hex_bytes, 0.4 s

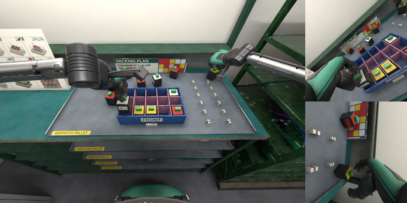R 371 356 570, 57 71 43, -61 2 79, 62, tips 15 8 124, 24 85 125, 6 85 125, -10 40 66, -22 39 59. L -111 308 294, -1 100 2, 0 2 -100, 9, tips 15 -36 124, 24 -60 125, 7 -60 125, -10 -43 56, -22 -42 51. Base. Head -1 43. Camera 462, 0 75 66, 100 0 0

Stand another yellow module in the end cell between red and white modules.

82182F85D8008008005AE800800800800800800800800800800800800800800800800800800800800800FFF8008008008008008007FE8127F7800800800800800800800800800800800
